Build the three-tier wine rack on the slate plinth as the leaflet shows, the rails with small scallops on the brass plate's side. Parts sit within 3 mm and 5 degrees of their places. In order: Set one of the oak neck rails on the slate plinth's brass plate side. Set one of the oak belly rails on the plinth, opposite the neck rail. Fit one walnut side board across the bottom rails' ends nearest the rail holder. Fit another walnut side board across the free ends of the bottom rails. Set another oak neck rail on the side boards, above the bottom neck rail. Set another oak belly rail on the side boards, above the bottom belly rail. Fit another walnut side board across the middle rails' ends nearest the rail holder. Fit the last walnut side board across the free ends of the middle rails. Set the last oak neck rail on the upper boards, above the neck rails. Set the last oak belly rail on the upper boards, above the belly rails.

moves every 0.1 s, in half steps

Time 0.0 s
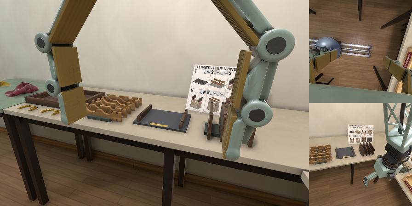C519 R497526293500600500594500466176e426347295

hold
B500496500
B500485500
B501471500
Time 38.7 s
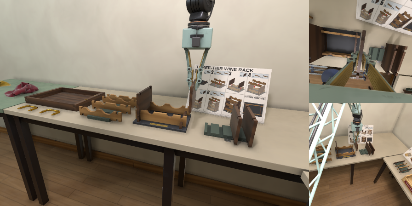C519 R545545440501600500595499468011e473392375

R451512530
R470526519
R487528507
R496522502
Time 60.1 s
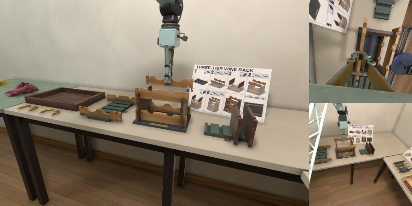C519 R519544469500600500468500405011e457394392

R500500500
hold
R500500500
hold
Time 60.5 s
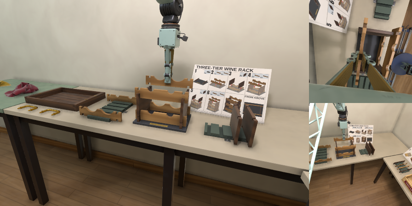C519 R519544469500600500468500405011e457394392

hold
R498506499
R497512500
R497516500
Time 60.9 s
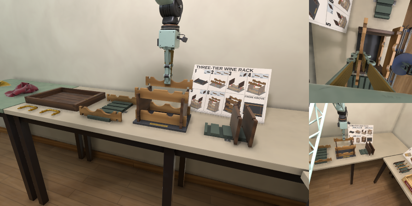C519 R519546469500600500468500405011e457394392

R498516499
R500516500
R500516500
R500518500
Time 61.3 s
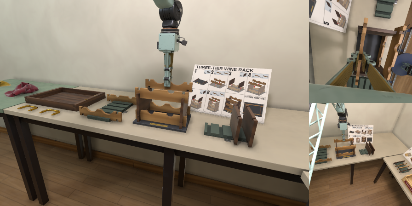C519 R518549469500600500468500405011e458396393

R500518500
R500516500
R500514500
R500508500
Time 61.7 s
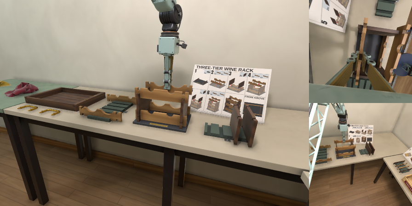C519 R519553469500600500468500405011e459398394

hold
hold
R500500500500500500521
hold
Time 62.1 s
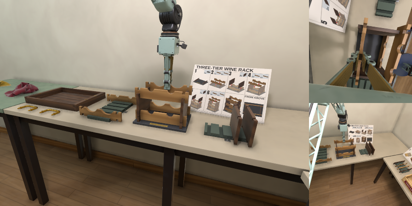C519 R519553469500600500468500405014e459398394

hold
hold
hold
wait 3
R500478500
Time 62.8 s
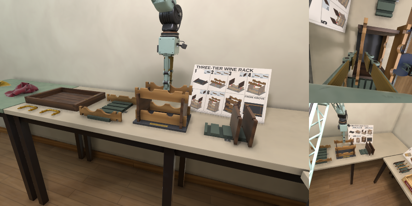C519 R518553469500600500468500405032e459398394

R500452500
R502426497500490500500
R508414493500480500500
R520406485499472502500
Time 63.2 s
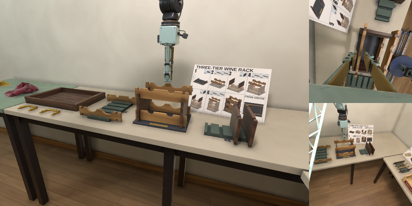C519 R519538468500600501475501403032e456390390

R531406476499466502500
R550422465499464502500
R560440456499464502500
R571464449499464502500
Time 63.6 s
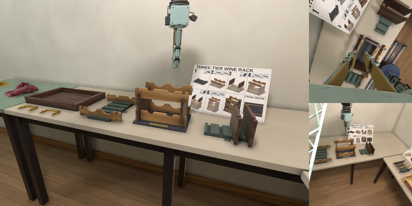C519 R529520461500600501501501400032e458383382

R572484447500464500500
R573498445498464499500
R573504445498464499500
R571512449498464499500
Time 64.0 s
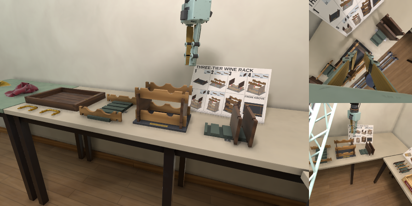C519 R545518449499600501529501404032e467385375

R569518447498464499500
R567520451500464497500
R567526451500464497500
R567530451500464497500
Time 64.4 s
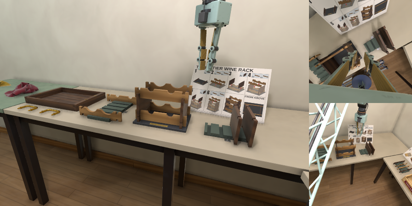C519 R560523438499600500555501417032e477390370

R565534452500464497500
R565538449498464499500
R567542451500464497500
R565550452500464497500
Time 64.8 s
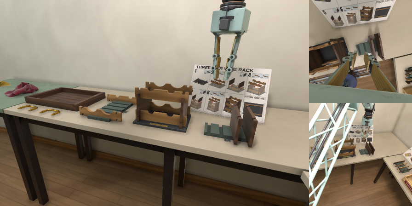C519 R573530428499600500574501433032e487399365

R563556452500464497500
R559568457500466497500
R550572463501470498500
R535568474501474498500
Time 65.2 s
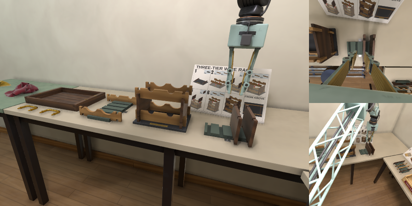C519 R587545417498600500591502458032e497411361

R521560486501482496500
R509544495499490494500
R501530498500494497500
R500516500
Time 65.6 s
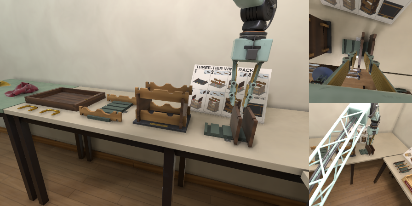C519 R590556415499600500595501467032e500418361

hold
hold
hold
R499520502
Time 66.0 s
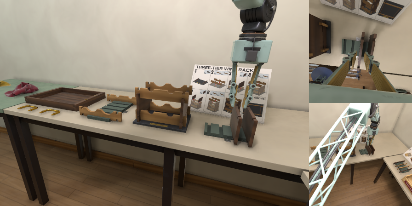C519 R590556415499600500595501468032e500418361

R499542502
R500556500
R500550500
R502534501
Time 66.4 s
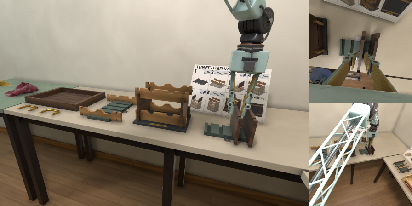C519 R590567415499600500595501467032e502424363

R500520500
R500510500
R500502500
hold
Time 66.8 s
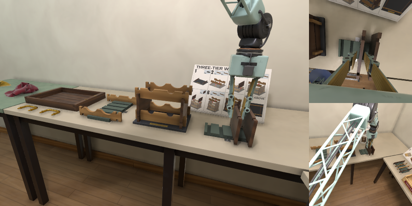C519 R590570415499600500595501467032e503426363

R500498500501500498468
hold
hold
hold
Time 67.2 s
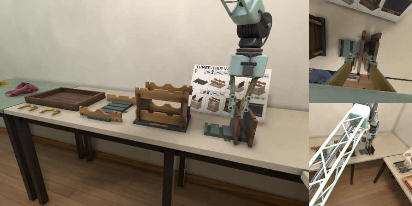C519 R590569415500600501595500467015e503425363

hold
hold
hold
hold
R500482500
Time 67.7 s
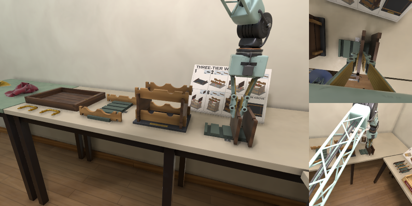C519 R590569415500600501595500467011e503425363

R500462500
R494436501
R489422504499500502500
R476410512
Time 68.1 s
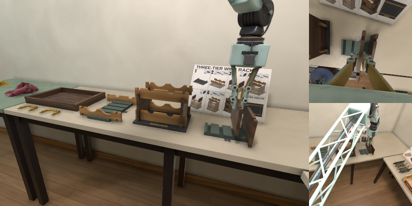C519 R589557415500600501595500467011e500416362

R462410519
R447414522
R438418528
R430428531
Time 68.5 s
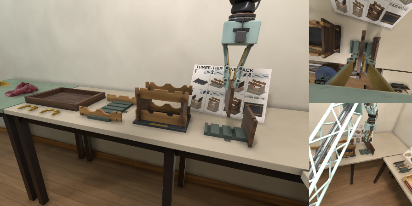C519 R578538420501600501595499467011e490400362

R426434533
R420442537
R416446539
R414452539
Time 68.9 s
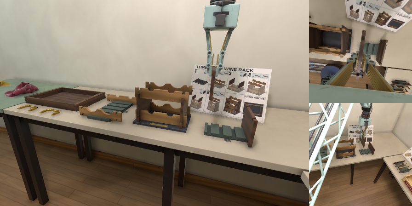C519 R561525428501600500595499467011e477386365

R412456538
R411460539
R410464541
R408470543
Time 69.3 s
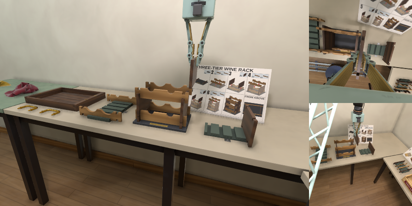C519 R542516437501600500595499467011e464375367

R406474543
R406478543
R406482543
R406486543
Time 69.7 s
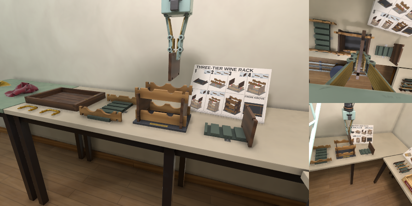C519 R521511446501600500595499467011e451368371

R404492542
R406498543
R406506543
R414518539
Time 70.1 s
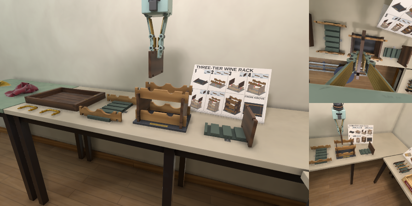C519 R500511455501600500594499467011e439364375

R429526533
R450536522
R470540512
R488534506
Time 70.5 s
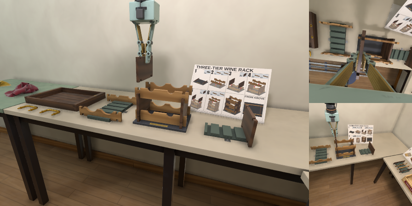C519 R488519461500600499595500467011e435366381

R499522502
R500510500
hold
hold
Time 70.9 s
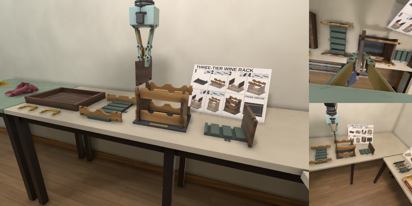C519 R488522461499600500595501467011e436367382

hold
hold
R503504500
R503512500
R503516500
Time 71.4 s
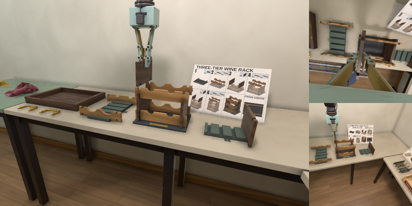C519 R488523461499600500595501467011e436368382

R500518500
R500518500
R500518500501498498500
R498516499
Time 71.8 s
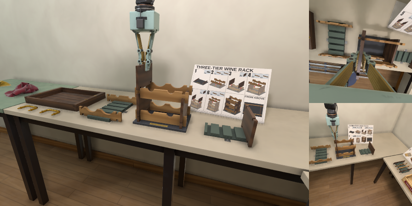C519 R488527461500600500595500468011e437369383

R500516500
R502516501
R500514500
R500508500
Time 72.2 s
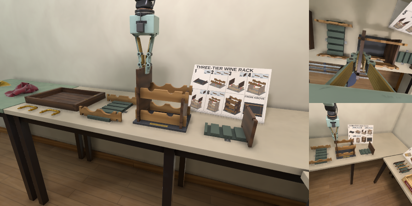C519 R488531461500600500595500468011e438371385

hold
hold
R500504500500500500521
hold
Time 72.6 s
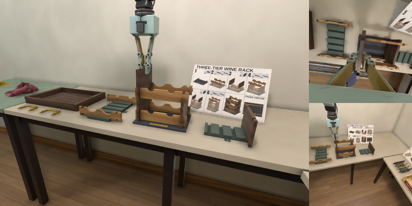C519 R488531461500600500595500468011e438371385

hold
hold
hold
hold
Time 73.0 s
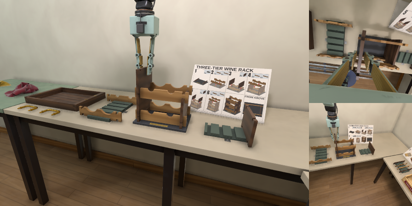C519 R488531461500600500595500468032e438371385

hold
hold
R498478499
R501454498
R504428498
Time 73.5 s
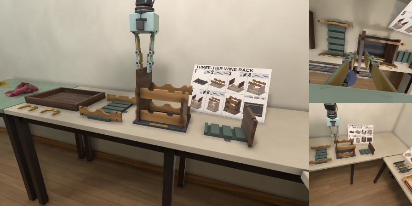C519 R488527461500600501595500468032e437369383

R510416497
R527414488
R547418479
R569440470
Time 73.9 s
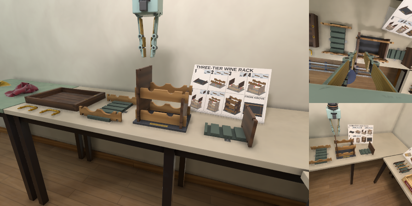C519 R494508458500600501595500468032e435362375

R584462464
R595486460
R599504458
R597516457
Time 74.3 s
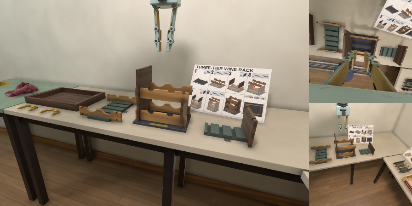C519 R513503450499600501595501468032e446364370

R594522457
R593528459
R592532460
R592536460
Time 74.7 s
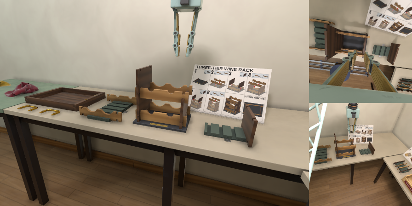C519 R534508441498600500595502468032e459371367

R591538462
R589542461
R588544462
R588546462
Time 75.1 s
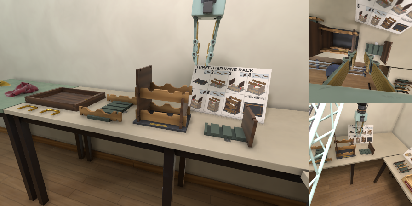C519 R554517432498600500595502468032e472382365

R587546464
R587548464
R585552463
R584554464
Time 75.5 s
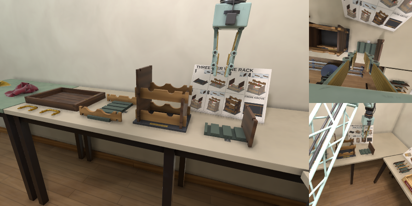C519 R573527424498600500595502468032e485395363

R584556464
R583560466501502496500
R578562465
R572562470
